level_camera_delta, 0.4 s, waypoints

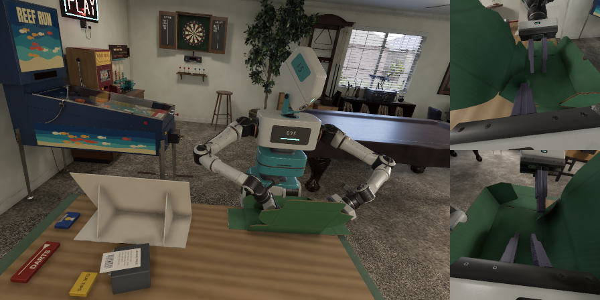R 348 699 913, 73 68 1, 3 -1 -100, 30. L 445 676 879, -82 55 -16, -19 0 98, 0. Base. Camera 1548, 3 38 92, 100 -9 0

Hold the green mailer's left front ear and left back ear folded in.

R493495507501504506500 L555440533504507480563 B500500500
